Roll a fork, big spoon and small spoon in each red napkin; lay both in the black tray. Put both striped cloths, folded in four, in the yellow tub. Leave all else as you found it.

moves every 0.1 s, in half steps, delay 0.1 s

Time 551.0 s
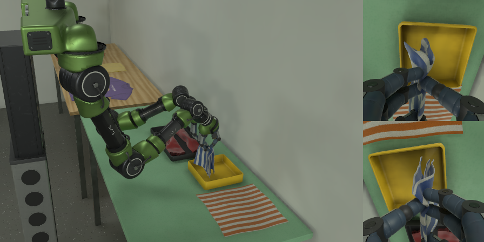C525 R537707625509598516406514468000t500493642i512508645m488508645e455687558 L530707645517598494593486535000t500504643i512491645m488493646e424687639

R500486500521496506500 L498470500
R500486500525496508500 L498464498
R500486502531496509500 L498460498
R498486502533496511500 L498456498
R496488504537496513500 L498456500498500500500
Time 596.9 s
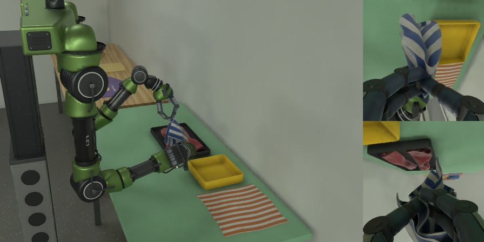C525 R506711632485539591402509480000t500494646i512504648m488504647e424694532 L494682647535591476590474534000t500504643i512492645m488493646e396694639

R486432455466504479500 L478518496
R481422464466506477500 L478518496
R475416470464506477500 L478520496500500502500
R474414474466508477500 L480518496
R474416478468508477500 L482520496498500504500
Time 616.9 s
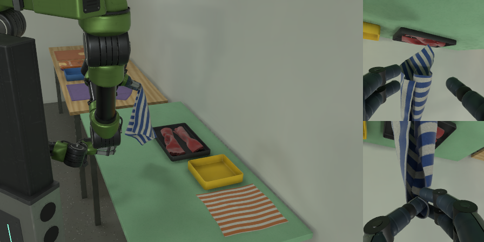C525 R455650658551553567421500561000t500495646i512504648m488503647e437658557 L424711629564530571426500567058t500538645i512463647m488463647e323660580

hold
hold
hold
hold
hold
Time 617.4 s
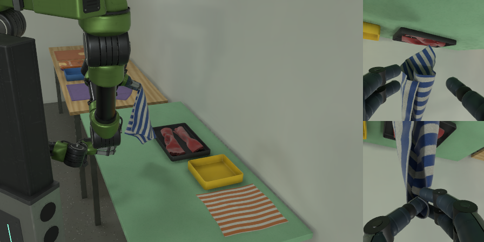C525 R455650658551553567421500561000t500495646i512504648m488503647e437658557 L424711629564530571426500567058t500538645i512463647m488463647e323660580

hold
hold
hold
hold
hold
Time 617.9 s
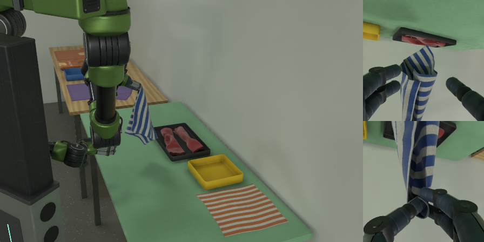C525 R455650658551553567421500561000t500495646i512504648m488503647e437658557 L424711629564530571426500567058t500538645i512463647m488463647e323660580

L497494505496506502500
L492490514493514503500t500499500i500501500m500501500
L491486523491520506500t500496500i500503500m500503500
L489484526491526506500t500497500
L491480530488528506500t500495499i500504499m500504499
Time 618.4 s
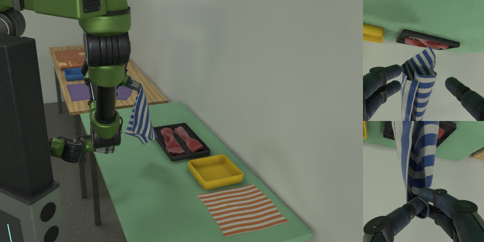C525 R455650658551553567421500561000t500495646i512504648m488503647e437658557 L424709632568534565430501572055t500536645i512464647m488464647e319658577

L490480532487532508500t500498500i500503500m500503500
L493478534487536508500t500496500i500504500m500503500
L495476535489540509500t500498500m500503500
L498476535490542510500t500496500i500503500m500503500
L500474532491542509500t500500501i500501500m500501500
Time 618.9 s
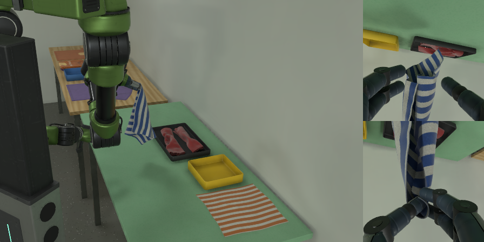C525 R455650658552553567421500561000t500495646i512504648m488503647e437658557 L423706639578544544449505586046t500532645i512469647m488468646e315655561

L504474529494540508500t500496500i500504500m500503500
L504474529497536508500t500500501i500501500m500500501
L507476529498534506500t500495499i500504500m500504500
L508476530500534507500t500499500i500501500m500501500
L513478531499538509500m500502500
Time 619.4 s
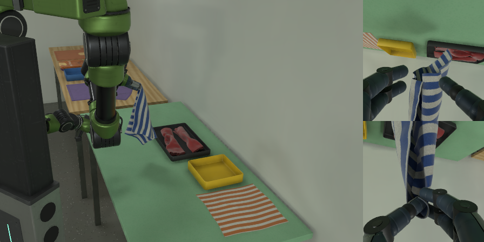C525 R455650658552553567421500561000t500495646i512504648m488503647e437658557 L423703644584550521471507596039t500528645i512473647m488471647e327656550

L518478530499540509500t500499500i500501500m500502500
L522478528500542507500t500495499i500504499m500504499
L524480524500540507500t500498500i500501500m500502500
L523482523501538506500t500495499i500504499m500505499
L521484519501534506500t500499500i500501500m500501500
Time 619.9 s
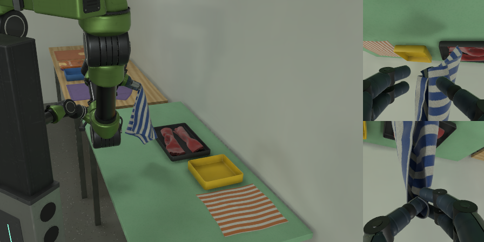C525 R455650658551553567421500561000t500495646i512504648m488503647e437658557 L427699650583555499496507600033t500525645i512475646m488474646e340661556

L520486517499530504500t500501500
L516488511499522504500i500499501
L510492507500514503500t500502501
hold
hold
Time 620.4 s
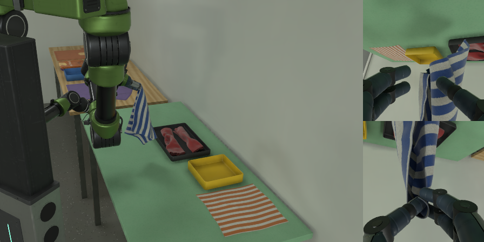C525 R455650658551553567421500561000t500495646i512504648m488503647e437658557 L430697653581557486513507599033t500525645i512475647m488476646e346663565

hold
hold
hold
hold
hold
hold
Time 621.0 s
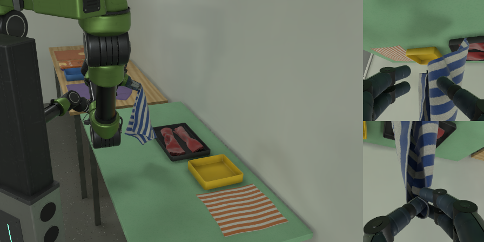C525 R455650658551553567421500561000t500495646i512504648m488503647e437658557 L430697653580557485513507599033t500526646i512475647m488476646e346663566

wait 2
L507498493500502500500t500499500i500501500m500501501
L514500488m500499501
L520500485498504499500t500495499i500504499m500502500
L524500483t500497500i500503500m500503500
L528500485500504500500t500496499i500504499m500505499
L531500487500506500500t500499500i500502500m500503500
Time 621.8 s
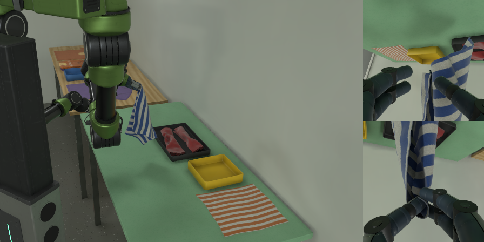C525 R455650658551553567421500561000t500495646i512504648m488503647e437658557 L433697652580557484515507599028t500522645i512478646m488477647e346663566

L533500491500506500500t500497499i500502499m500503499
L533500494500506500500t500500501i500501500m500501500
L534500497t500498500i500501500m500502500
L532500500500504500500t500500501i500501501m500500501
L528500502500504500500t500497499i500501500m500502500
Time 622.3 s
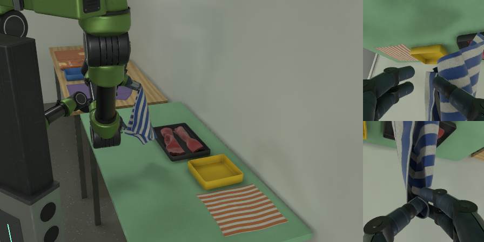C525 R455650658551553567421500561000t500495646i512504648m488503647e437658557 L439697650580557481518508598023t500520645i512480646m488481646e347664569

L524500504500504500500t500501500m500499500
Lt500501500m500500499
L509500501m500499500
hold
hold
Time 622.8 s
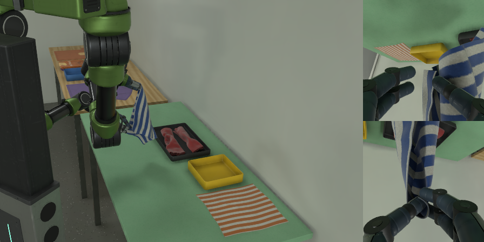C525 R455650658551553567421500561000t500495646i512504648m488503647e437658557 L443698651579557479520508598022t500520645i512481646m488481646e348664573

hold
hold
Li500499501
hold
hold
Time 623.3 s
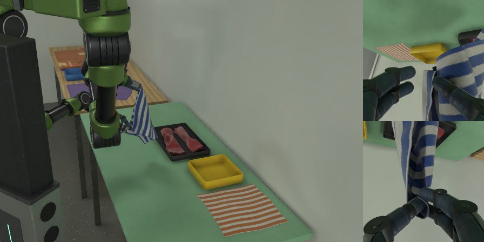C525 R455650658551553567421500561000t500495646i512504648m488503647e437658557 L443698651579557479520508598022t500520645i512481646m488480647e349664573

hold
hold
hold
hold
hold
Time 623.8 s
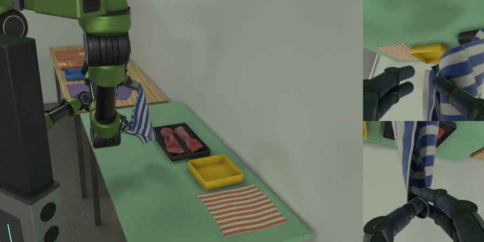C525 R455650658551553567421500561000t500495646i512504648m488503647e437658557 L443698651579557479520508598023t500520645i512480647m488480647e349664573

hold
hold
hold
hold
hold
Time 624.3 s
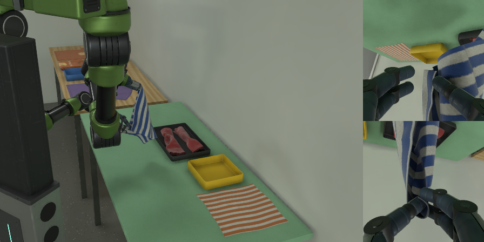C525 R455650658551553567421500561000t500495646i512504648m488503647e437658557 L443698651579557479520508598023t500520645i512480647m488480647e349664573

hold
hold
hold
hold
hold
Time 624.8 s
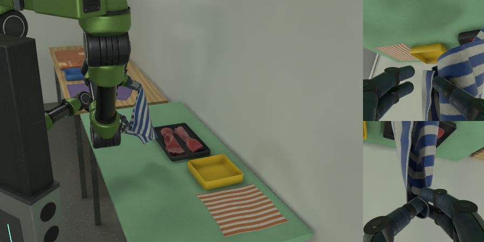C525 R455650658551553567421500561000t500495646i512504648m488503647e437658557 L443698651579557479520508598023t500520645i512480647m488480647e349664573

hold
L500498500
L501498506
L501498508
L502500511
L505502511
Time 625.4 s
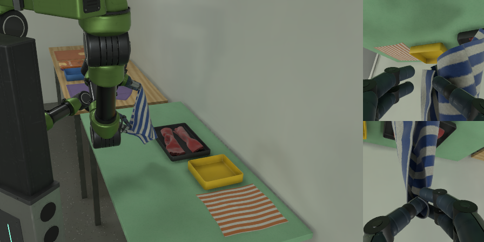C525 R455650658551553567421500561000t500495646i512504648m488503647e437658557 L443698652579557479520508598023t500520645i512480647m488480647e349664573

L509504509
L512506504
L514508498
L515510493
L514510490
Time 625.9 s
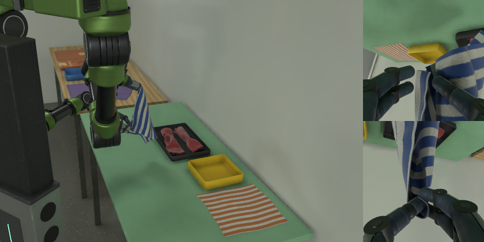C525 R455650658551553567421500561000t500495646i512504648m488503647e437658557 L445699654579557479520508598023t500520645i512480647m488480647e350664575

L514508490
L513506492
L509504494
hold
hold
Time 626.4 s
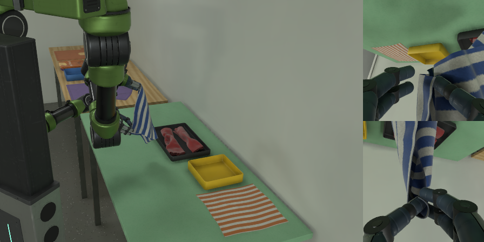C525 R455650658551553567421500561000t500495646i512504648m488503647e437658557 L448701652579557479520508598023t500520645i512480647m488480647e350664576

hold
hold
hold
hold
hold
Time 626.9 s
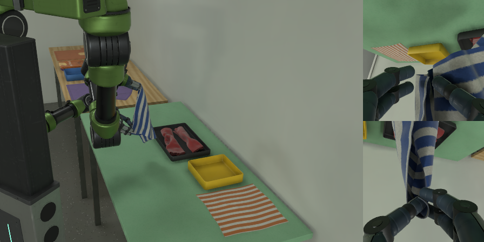C525 R455650658551553567421500561000t500495646i512504648m488503647e437658557 L448701652579557479520508598023t500520645i512480647m488480647e350664576

hold
hold
hold
hold
hold
hold
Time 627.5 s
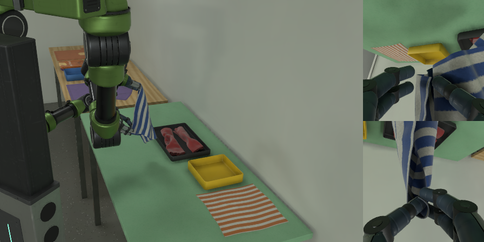C525 R455650658551553567421500561000t500495646i512504648m488503647e437658557 L448701652579557479520508598023t500520645i512480647m488480647e350664576

hold
hold
hold
L506496495
L510494492t500498500i500503500m500503500
L516492491t500496499i500504499m500503499
